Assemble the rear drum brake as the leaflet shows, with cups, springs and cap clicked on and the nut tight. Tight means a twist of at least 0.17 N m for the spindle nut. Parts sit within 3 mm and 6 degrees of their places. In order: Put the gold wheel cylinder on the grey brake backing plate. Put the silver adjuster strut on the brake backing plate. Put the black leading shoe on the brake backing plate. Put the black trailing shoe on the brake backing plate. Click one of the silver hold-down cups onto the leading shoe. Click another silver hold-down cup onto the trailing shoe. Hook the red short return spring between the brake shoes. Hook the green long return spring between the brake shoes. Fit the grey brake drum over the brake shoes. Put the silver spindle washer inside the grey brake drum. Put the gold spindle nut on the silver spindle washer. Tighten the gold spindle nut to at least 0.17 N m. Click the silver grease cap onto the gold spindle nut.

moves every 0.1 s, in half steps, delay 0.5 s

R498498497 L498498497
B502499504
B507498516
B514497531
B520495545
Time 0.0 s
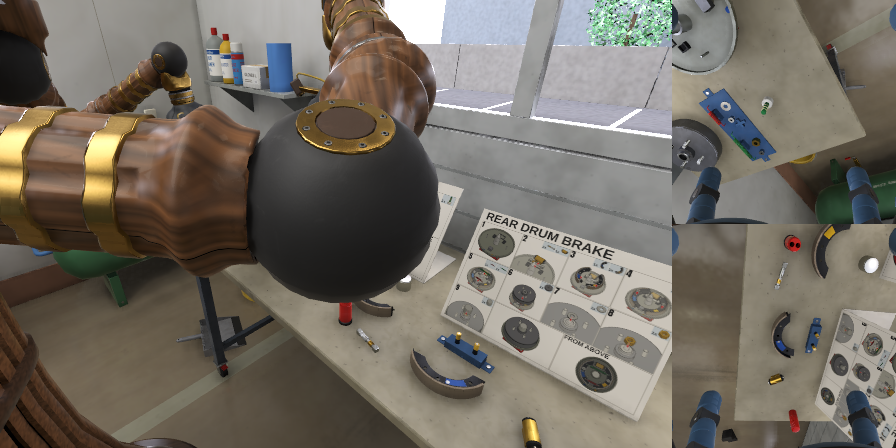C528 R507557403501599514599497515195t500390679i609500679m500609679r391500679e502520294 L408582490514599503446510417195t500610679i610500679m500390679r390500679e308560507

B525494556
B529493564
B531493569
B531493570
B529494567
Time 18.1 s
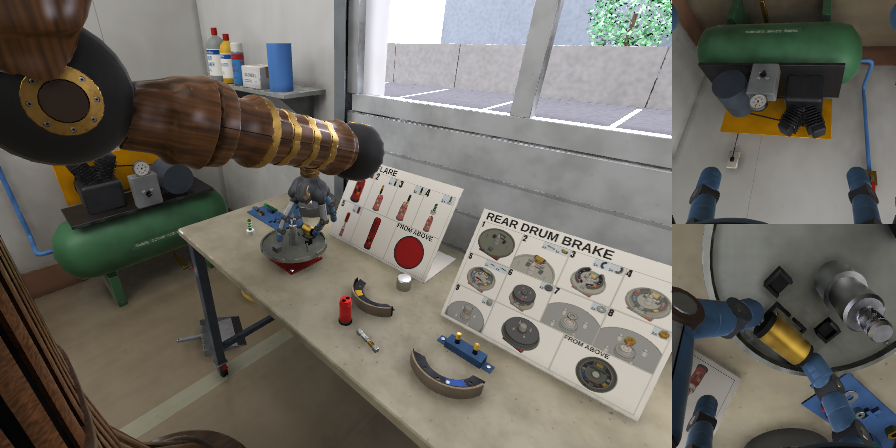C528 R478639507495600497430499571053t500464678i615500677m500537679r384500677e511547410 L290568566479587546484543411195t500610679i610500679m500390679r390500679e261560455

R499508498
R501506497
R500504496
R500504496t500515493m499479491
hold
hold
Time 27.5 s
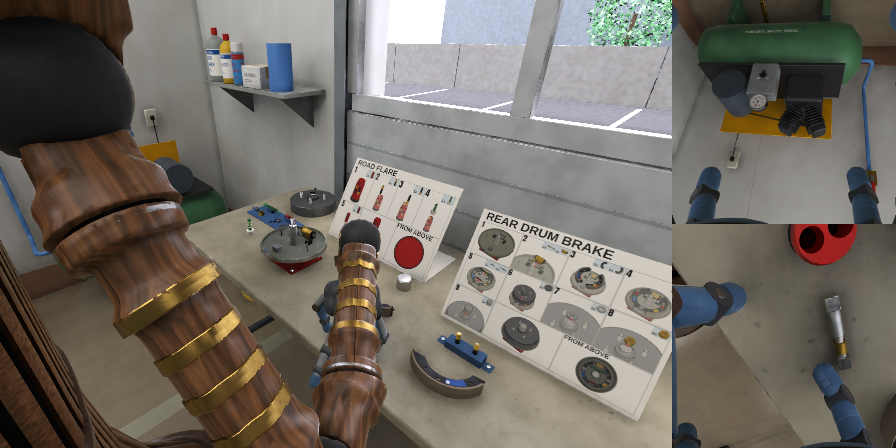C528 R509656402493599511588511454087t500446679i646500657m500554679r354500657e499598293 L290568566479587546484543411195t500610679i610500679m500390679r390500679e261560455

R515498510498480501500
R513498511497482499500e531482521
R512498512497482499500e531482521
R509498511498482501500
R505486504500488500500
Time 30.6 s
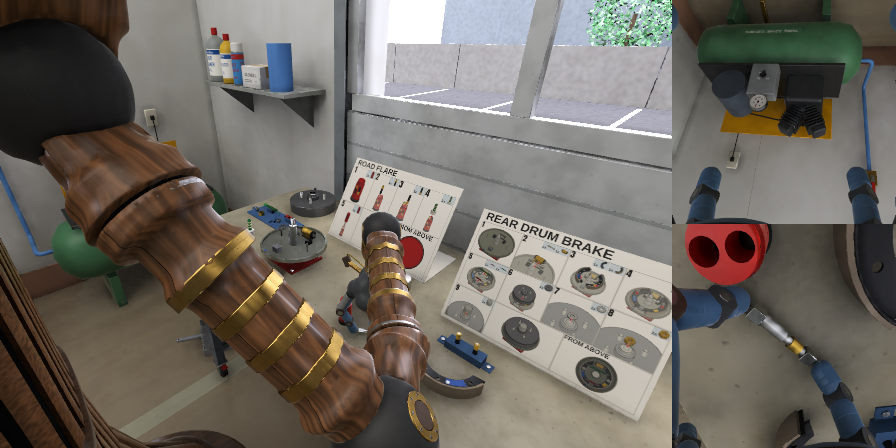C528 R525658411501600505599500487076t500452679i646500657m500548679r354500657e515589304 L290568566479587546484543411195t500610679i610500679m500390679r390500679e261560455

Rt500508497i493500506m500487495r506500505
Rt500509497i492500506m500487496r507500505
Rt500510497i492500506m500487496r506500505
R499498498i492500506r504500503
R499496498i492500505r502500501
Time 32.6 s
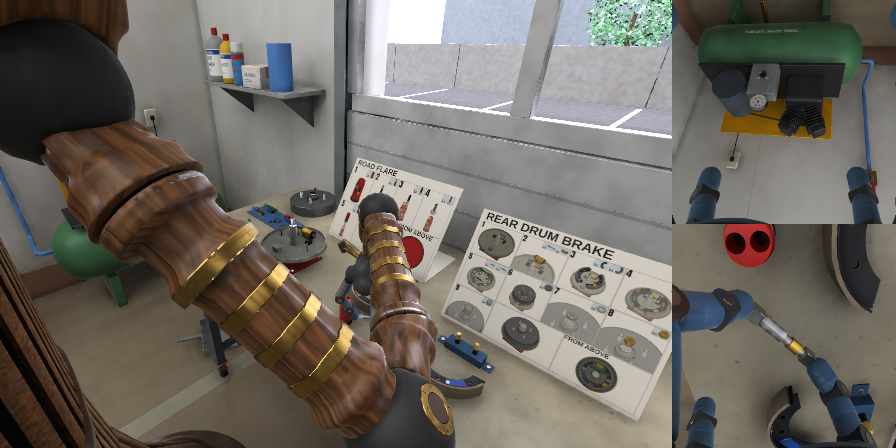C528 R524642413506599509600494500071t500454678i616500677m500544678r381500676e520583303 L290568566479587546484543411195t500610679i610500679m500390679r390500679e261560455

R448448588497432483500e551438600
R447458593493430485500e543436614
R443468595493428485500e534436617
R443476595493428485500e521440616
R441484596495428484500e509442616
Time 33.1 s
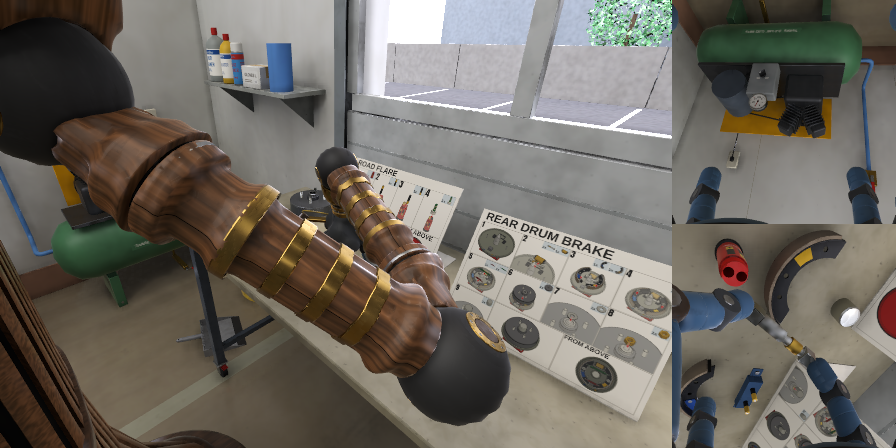C528 R513619432520594527581469550071t500454678i616500677m500544678r381500676e534568316 L290568566479587546484543411195t500610679i610500679m500390679r390500679e261560455

R442492598495428484500e500446615
R442502598496430481500e489454612
R444510597492432486500e476458615
R444520597483436492500e464462622
R451532593475442497500e449468629
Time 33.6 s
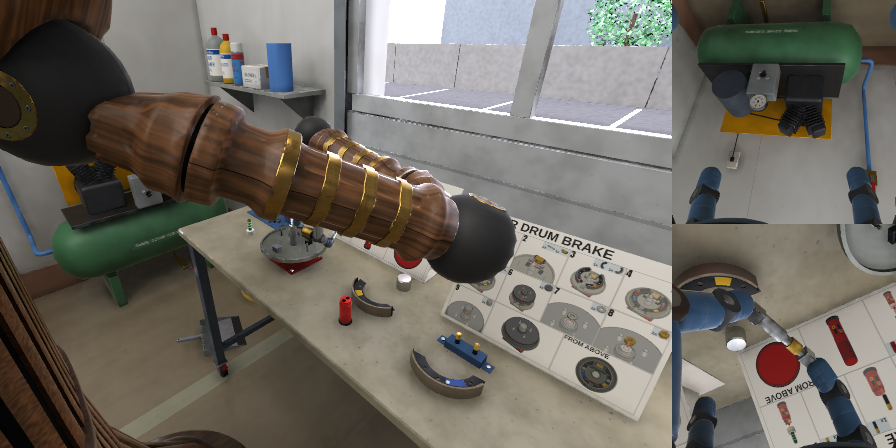C528 R498611460515594531524466591071t500454678i616500677m500544678r381500676e542551349 L290568566479587546484543411195t500610679i610500679m500390679r390500679e261560455

R456540583469450503500
R462546572466456506500
R468562559469458507500
R474578546475462508500
R486574523484476505500e437528554
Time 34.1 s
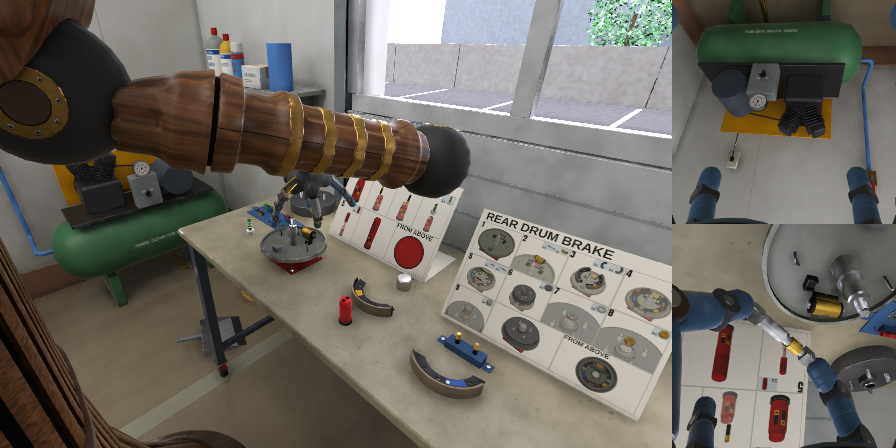C528 R482616487506597523461481590071t500454678i616500677m500544678r381500676e535539384 L290568566479587546484543411195t500610679i610500679m500390679r390500679e261560455

R496558505496488500500e466522525
R502530496
R503510493
hold
hold
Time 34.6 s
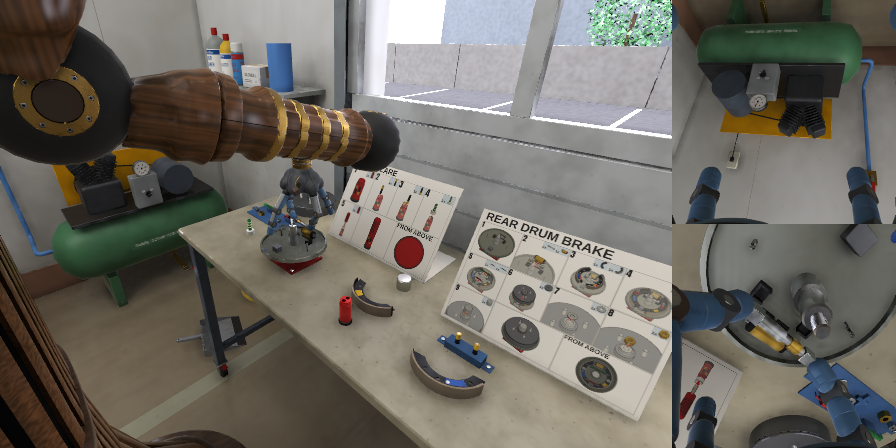C528 R473633502496600496432500573071t500454678i616500677m500544678r381500676e514542409 L290569566479587546484543411195t500610679i610500679m500390679r390500679e261560455

R499498498
R496500498
R496502498499500498500
R498506497
R500506496
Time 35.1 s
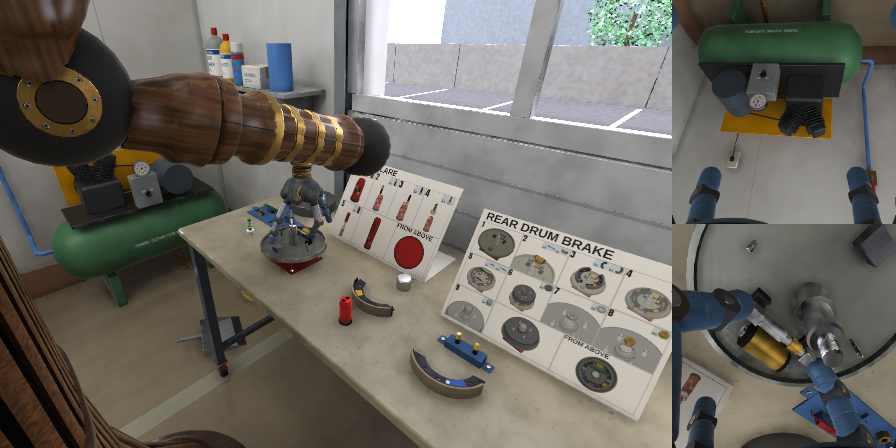C528 R474638502496600497430500572071t500454678i616500677m500544678r381500676e513544409 L290568566479587546484543411195t500610679i610500679m500390679r390500679e261560455

R500508496
R501506497
R501506497
R501506497
hold
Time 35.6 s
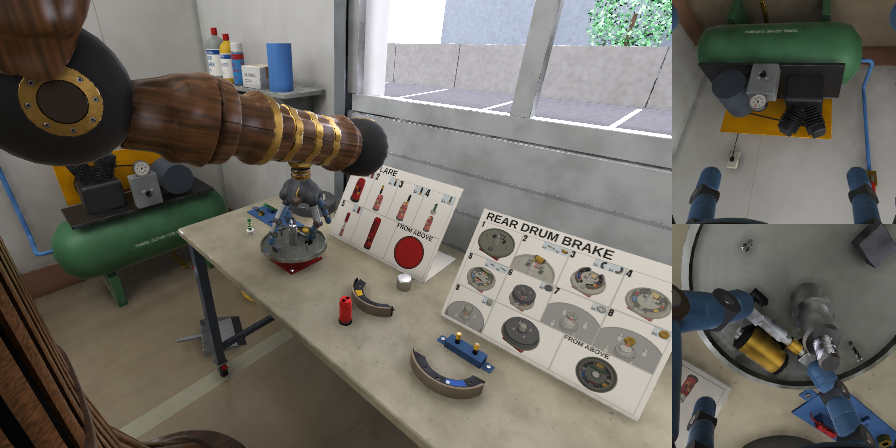C528 R473639502497600496430501572071t500454678i616500677m500544678r381500676e512545410 L290568566479587546484543411195t500610679i610500679m500390679r390500679e261561455

R498504497
hold
hold
R500502496
R502502496
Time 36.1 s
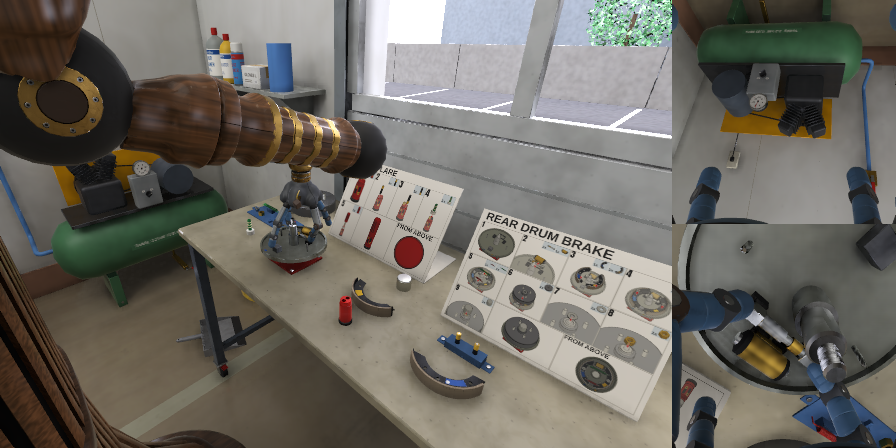C528 R473641502497600496430501572071t500454678i616500677m500544678r381500676e512546410 L290568566479587546484543411195t500610679i610500679m500390679r390500679e261560455

R501502497
R496502498
R493500497
R494500494
R495500491
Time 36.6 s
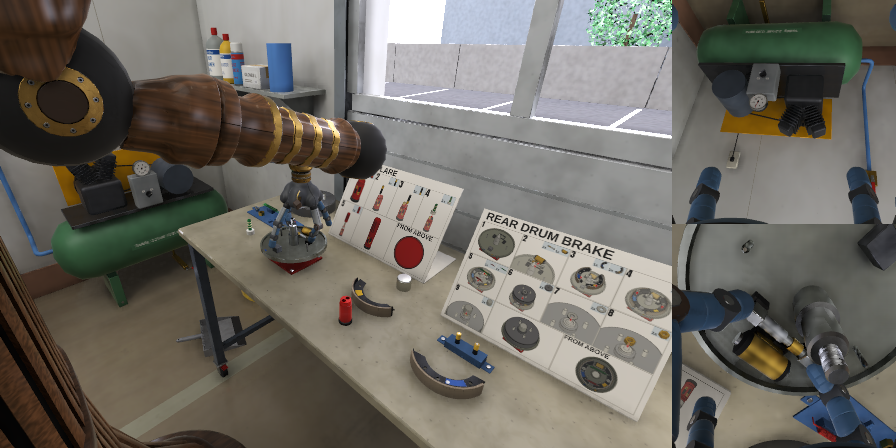C528 R473641502497600496430501572071t500454678i616500677m500544678r381500676e512546410 L290568566479587546484543411195t500610679i610500679m500390679r390500679e261561455

R499502491
Rt500510497i499500500m502488497r500500499
R498502497
hold
R498502497r503500501
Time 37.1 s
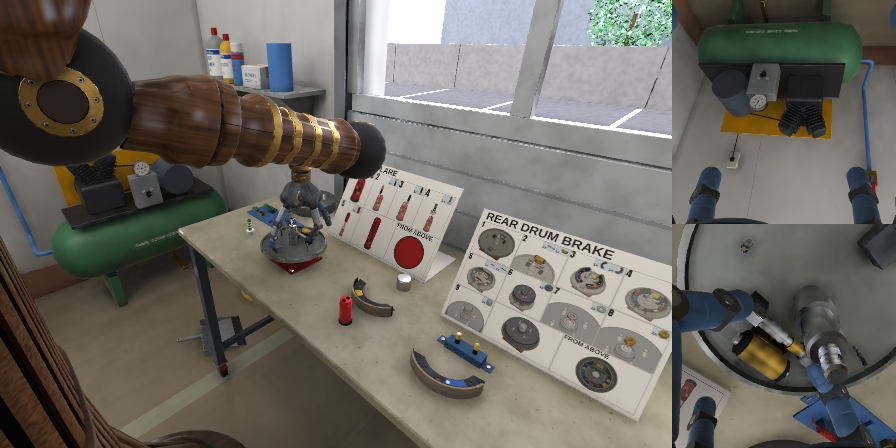C528 R473641502497600496430501572071t500454678i616500677m499544678r381500676e512546410 L290568566479587546484543411195t500610679i610500679m500390679r390500679e261561455

hold
hold
R498500497t500507498m501490498r501500500
Rt500502499m500497499r499500500
Rt500499500m500501500
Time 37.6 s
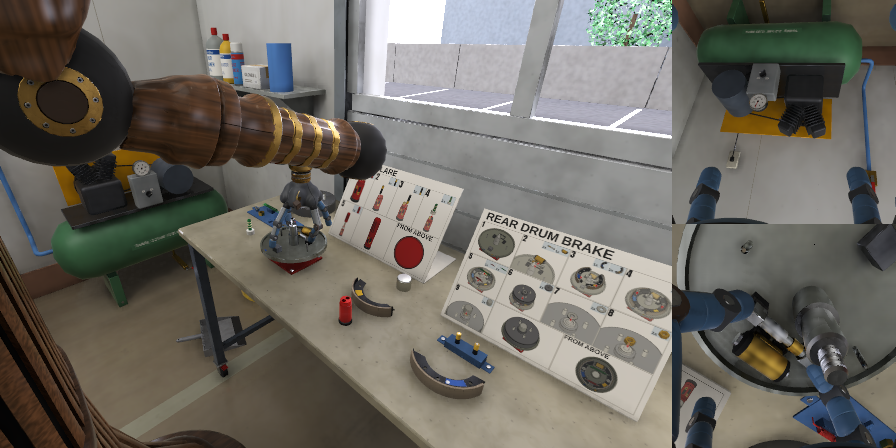C528 R473641502497600496431501572071t500454678i615500677m500545678r382500676e512546410 L290568566479587546484543411195t500610679i610500679m500390679r390500679e261561455

Rt500499500
Rt500499500m500502500
R500498496t500498500m500502500
Rt500497500m500503500
Ri502500499m500503500r498500499
R502494496505498504500i515500492m500503500r485500491
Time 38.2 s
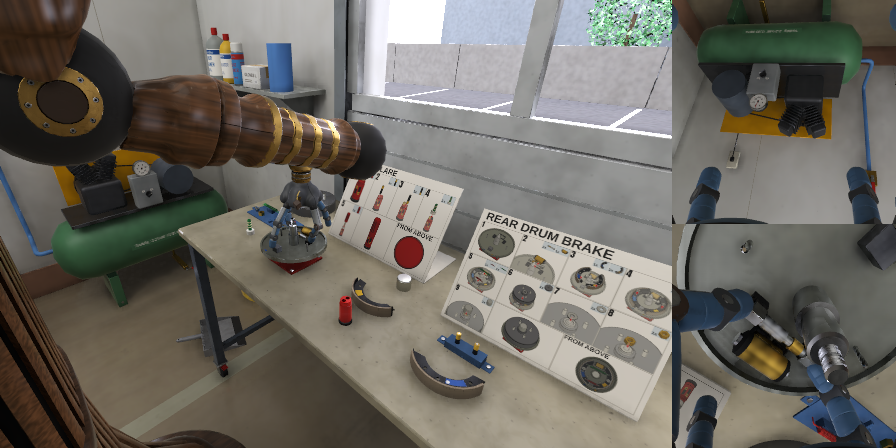C528 R473641502497600496430501572074t500453678i615500677m499546678r383500677e512547410 L290568566479587546484543411195t500610679i610500679m500390679r390500679e261561455

R506492494511496510500t500499501i527500484m501501501r476500485
R506492491508496509500t500504501i527500482m501496501r475500483
R501498495r484500488
Rt500505500m500494500
Rt500501499m500497499
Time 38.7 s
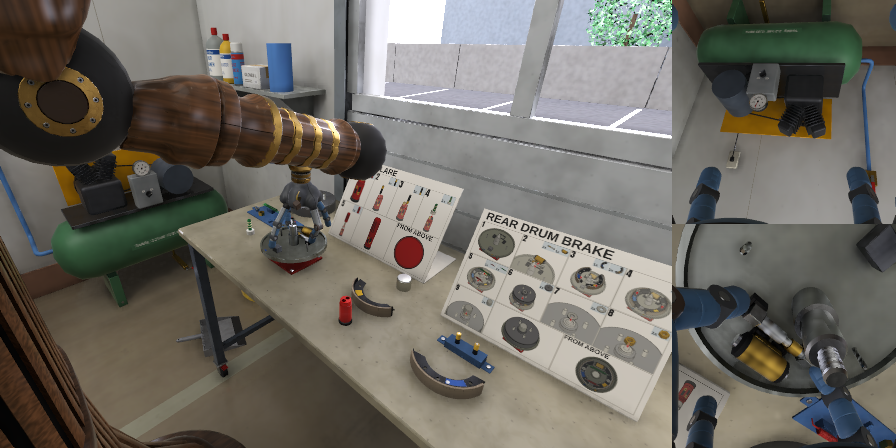C528 R473641502497600496430500572080t500449678i616500677m499549678r382500676e513547409 L290568566479587546484543411195t500610679i610500679m500390679r390500679e261560455

Rt500504499i502500498m500493498r501500501
R502498496503500501500t500508497i499500501m500488496r506500505
Rt500511497i495500504m500485495r508500506
R501498497500500500500i493500505r508500506
R501500497495502496500t500510497i492500506m500484495r508500506e485490518
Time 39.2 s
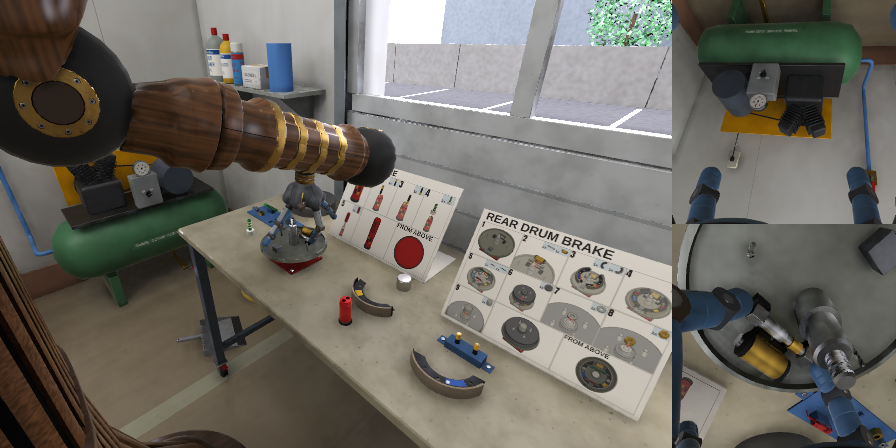C528 R474641502492600501429494570074t500453679i642500661m500547680r355500658e515548405 L290568566479587546484543411195t500610679i610500679m500390679r390500679e261561455

R502504499492504491500i492500506r508500505e475486532
R500506500492504491500t500509497i492500505r508500505
R497504499495502496500i495500503m498484495r508500505
Rr508500505
R497502495i496500502r508500504
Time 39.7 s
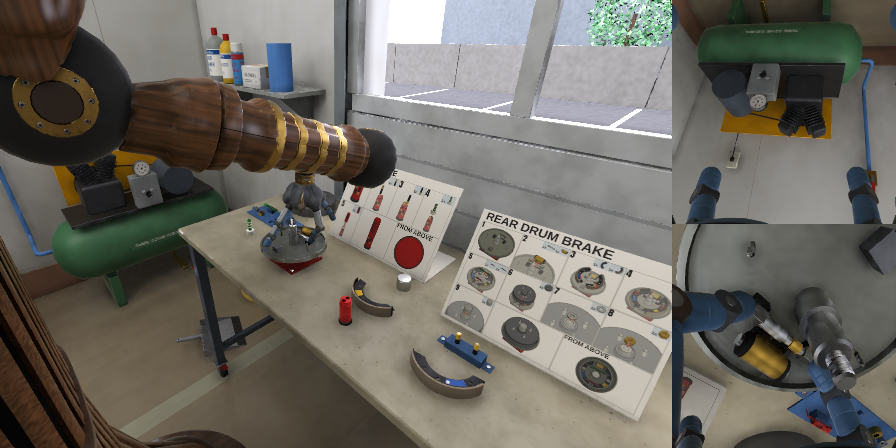C528 R474641502492600501429494570071t500455678i635500666m501546679r363500664e515547406 L290568566479586546484543411195t500610679i610500679m500390679r390500679e261560455

R498502492i495500503m498486496r508500504
R501502490i495500503r507500504
R503502493
R502504496
R501504497
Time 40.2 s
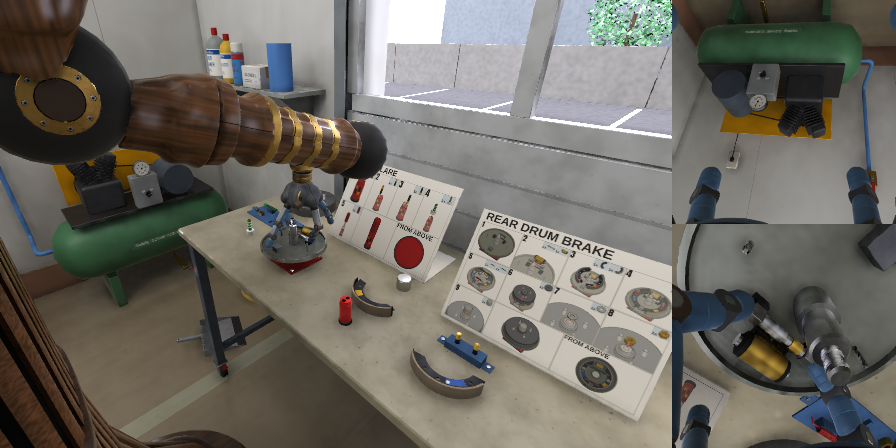C528 R473641502496600497430500572070t500454679i627500672m501545678r375500672e512546409 L290568566479587546484543411195t500610679i610500679m500390679r390500679e261560455

hold
hold
Rm500486496r501500500
R501502497t500505498m500493498
R502500496t500499500m499500500r499500500
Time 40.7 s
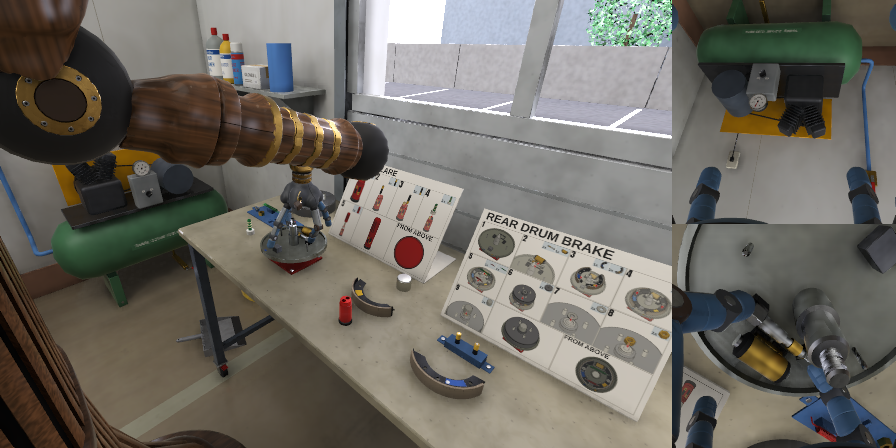C528 R473641502496600497430499572070t500455678i622500675m500545678r383500677e512546409 L290568566479587546484543411195t500610679i610500679m500390679r390500679e261560455

Rm500501500r499500500
Rt500499500m500502500
R500500496t500498500m500502500
Rt500496500m500503500
Rm499503500
Rm499503500
R502498499496500505500t500498500i508500495m500503500r491500495
R503498501487500513500i514500491r483500490
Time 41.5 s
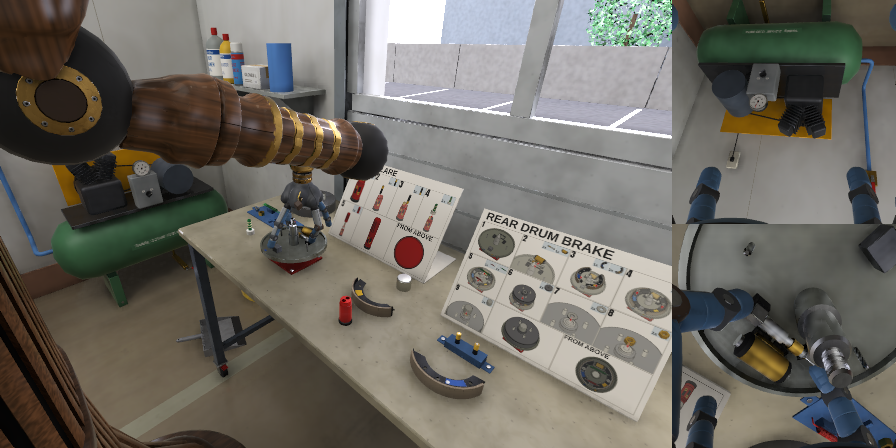C528 R474641502496600496430500572075t500453679i622500675m500548679r383500677e512546409 L290568566479587546484543411195t500610679i610500679m500390679r390500679e261560455

R504498502481500519500i514500491r480500488
R503498505478500522500t500499500i514500490r484500489
R505498504478500522500i511500491r487500490
R505500501479500520500i508500493
R504500500483500518500r494500495
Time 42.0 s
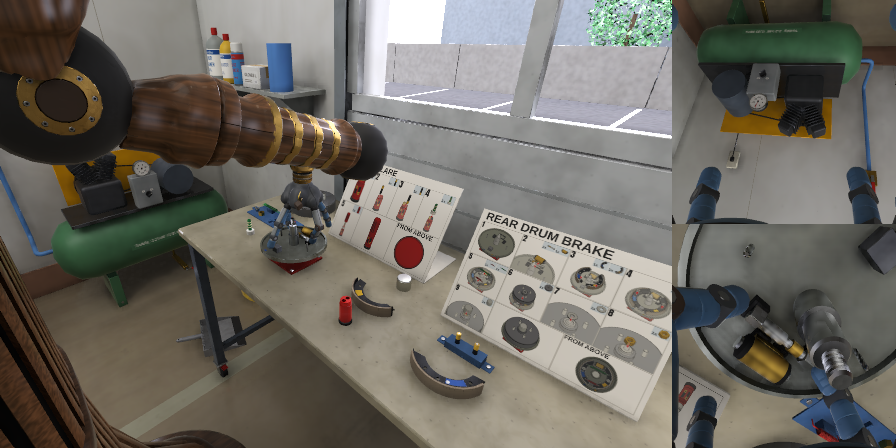C528 R474642502493600493430500572083t500449679i625500673m500552679r379500674e510547410 L290568566479587546484543411195t500610679i610500679m500390679r390500679e261560455

R502500499488500512500i505500496
R500500500492500507500
R503502501492500507500
R503500501492500507500
R500498496494500506500
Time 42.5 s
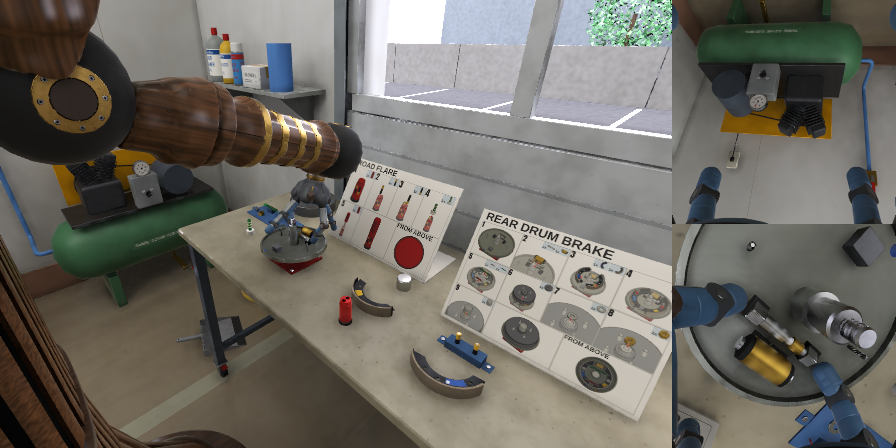C528 R474642503473593474430500572086t500447679i641500662m500553679r356500659e496549421 L290568566479587546484543411195t500610679i610500679m500390679r390500679e261560455

R498496492497500502500
R498496492
hold
hold
hold
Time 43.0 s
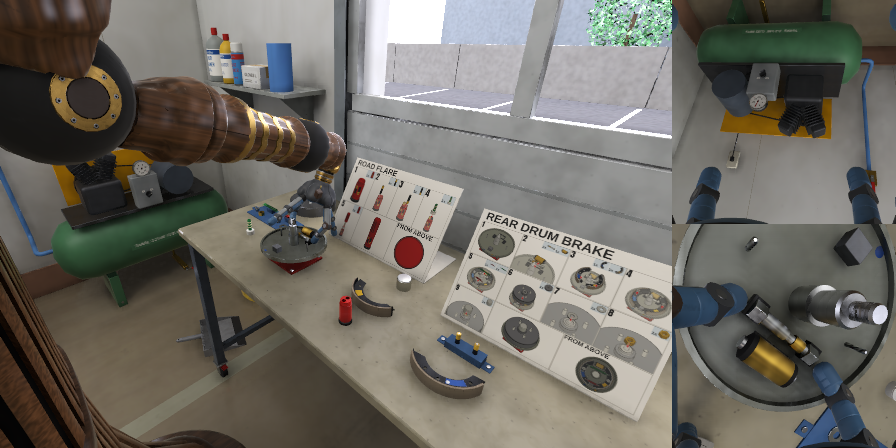C528 R475642504465587466430500572086t500447679i646500658m500553679r354500658e478548430 L290568566479587546484543411195t500610679i610500679m500390679r390500679e261560455

hold
hold
hold
Rt500505500m500495500
R498496489t500510500m500490500
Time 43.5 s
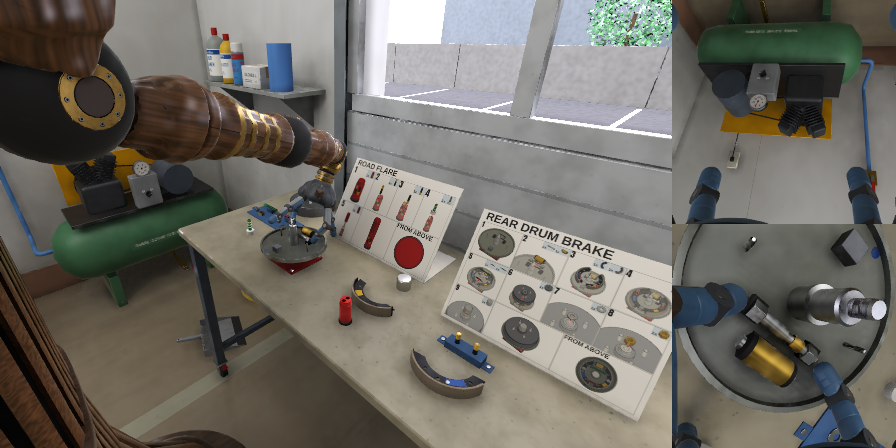C528 R475642504464587465430500572086t500447679i646500657m500553679r354500658e476548431 L290568566479587546484543411195t500610679i610500679m500390679r390500679e261560455

Rt500503499i499500501m500495499r501500501
Rt500504498i496500503m500494498r505500505
Ri495500504r507500506
Rt500506499i494500505m499493498r507500505
R498496492i492500506m499492499r504500503
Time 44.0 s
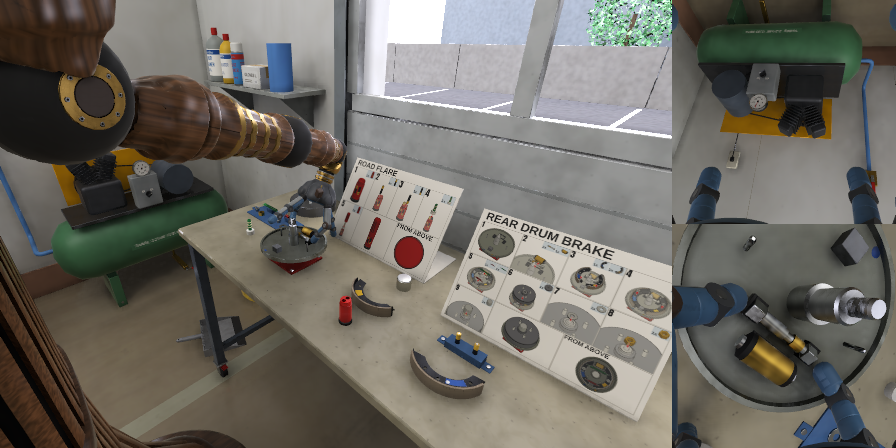C528 R475642504465587465430500572081t500450679i646500657m500550679r354500658e477548431 L290568566479587546484543411195t500610679i610500679m500390679r390500679e261560455

Rt500506499i492500506m500491498r506500504
Rt500507499i493500505m500490498r507500505
Rt500508498i493500505m500489497r508500505
Ri493500504m500487496r507500505
Rt500510497i494500504m500485496r506500504
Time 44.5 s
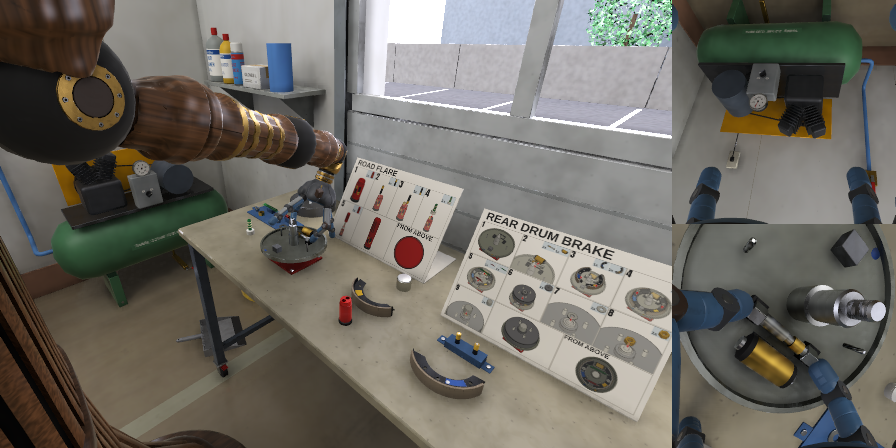C528 R475642503465587465430500572072t500454678i640500662m500546678r362500664e478548430 L290568566479587546484543411195t500610679i610500679m500390679r390500679e261560455

Ri494500503m500484495r506500504
R498494492t500511496i494500503m500483494r505500503
R498490492t500512496i494500503m500482494r505500502
R500488496503500498500t500513495i495500503m500481493r504500502
R500490496506500494500i495500503r505500502
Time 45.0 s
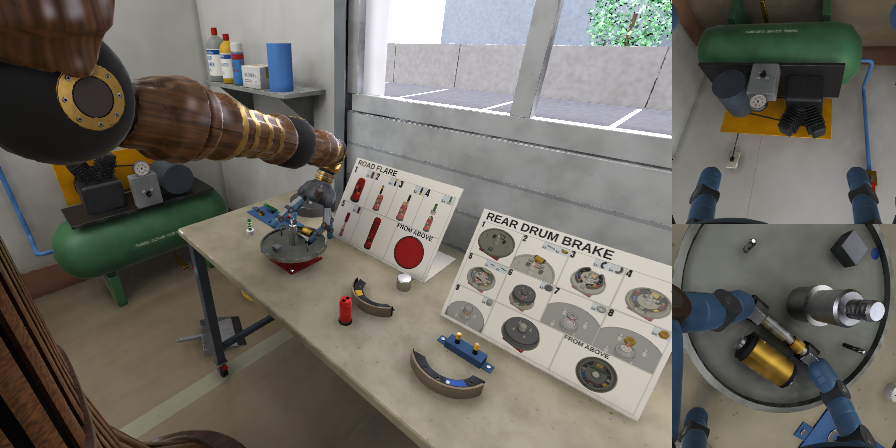C528 R475642503465587465430500572071t500455678i628500670m500545678r371500670e478548430 L290568566479587546484543411195t500610679i610500679m500390679r390500679e261560455

R497492490509500492500t500514495i496500502r505500502
R495492489513500490500e567496468
R498492492513500490500i498500501r503500501
R499494494515500486500
R496494493521500480500
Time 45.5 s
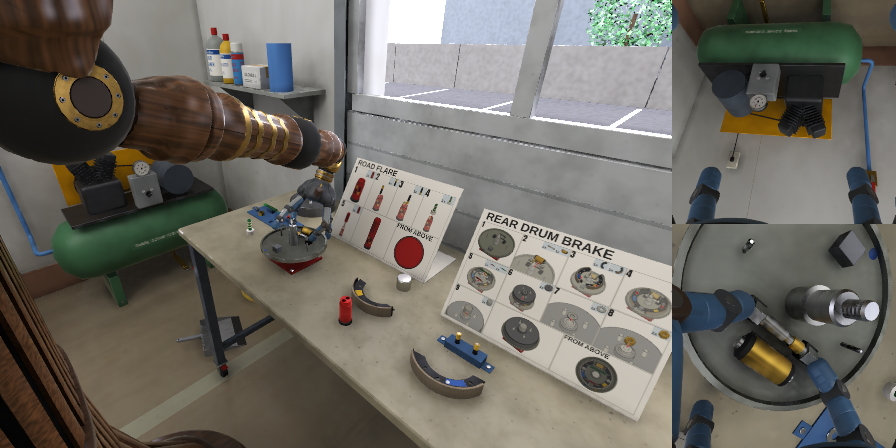C528 R475641504466588466430501572070t500455678i620500675m500545678r379500674e486548427 L290568566479587546484543411195t500610679i610500679m500390679r390500679e261560455

R495494491523500477500
R494496490525500476500
R494498490526500477500
R495496491526500477500e531484479
R496496493518500484500e516484492
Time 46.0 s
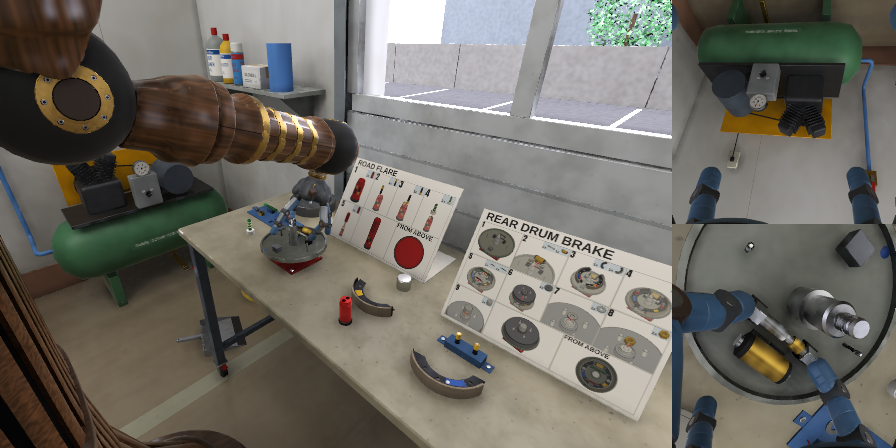C528 R474640503478595478430501571070t500455678i617500677m500545678r384500676e504547416 L290568566479587546484543411195t500610679i610500679m500390679r390500679e261560455

R497498495508500493500
hold
hold
hold
R502496499
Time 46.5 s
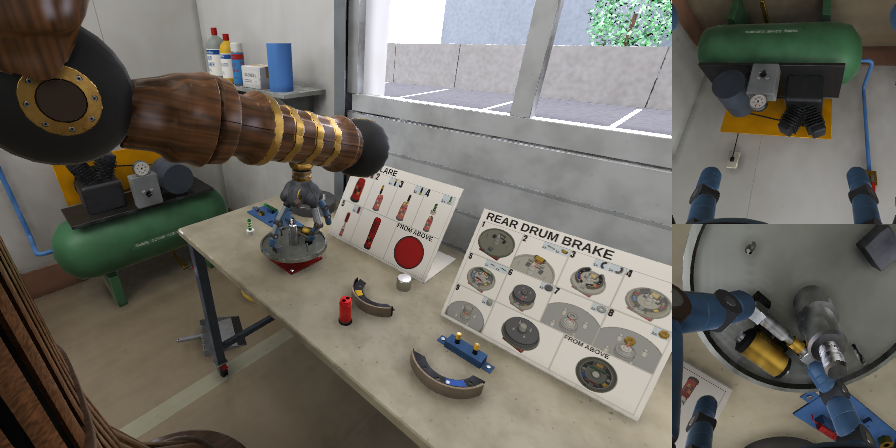C528 R473640502501600501430500572070t500455678i616500677m500545678r384500676e515543408 L290568566479587546484543411195t500610679i610500679m500390679r390500679e261560455

R502496499500498500500
R500500500
R500504500501498502500
R501506497
R501506497502500499500
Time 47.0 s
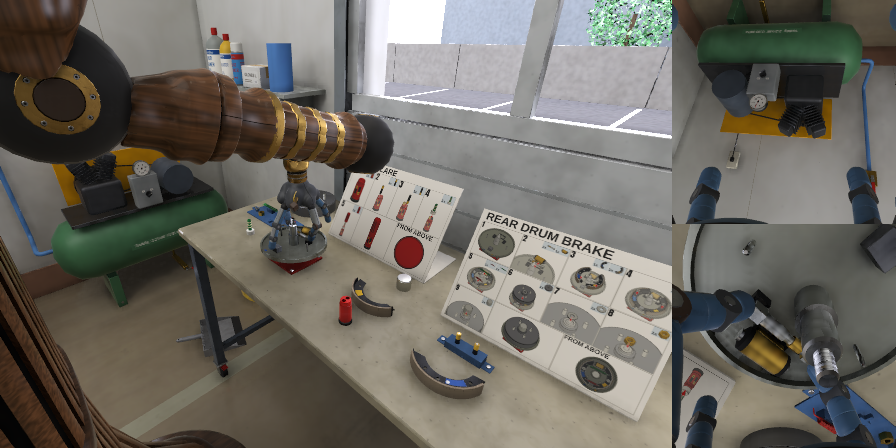C528 R473640502502600502430500572070t500455678i617500677m500545678r384500676e515543408 L290568566479587546484543411195t500610679i610500679m500390679r390500679e261560455

R501506497
R501498497500500500500
hold
hold
hold
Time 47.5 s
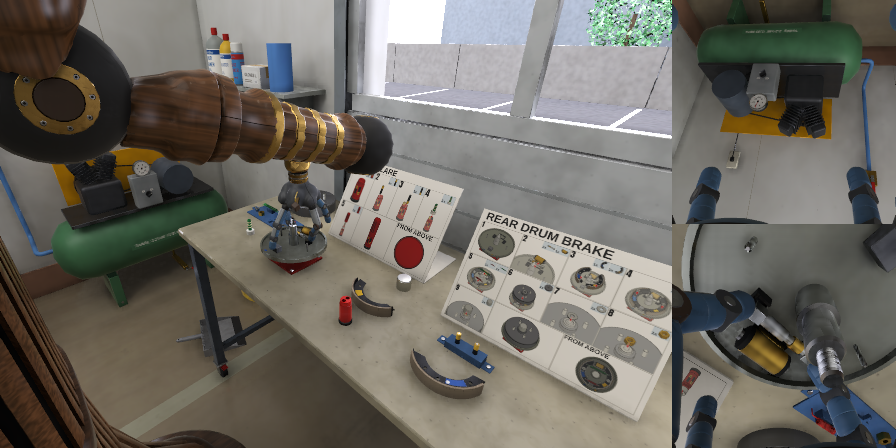C528 R473640502501600502429499571070t500455678i618500676m500545678r384500676e514544408 L290568566479587546484543411195t500610679i610500679m500390679r390500679e261560455

hold
hold
hold
R501498497498500504500
R502496499494502509500
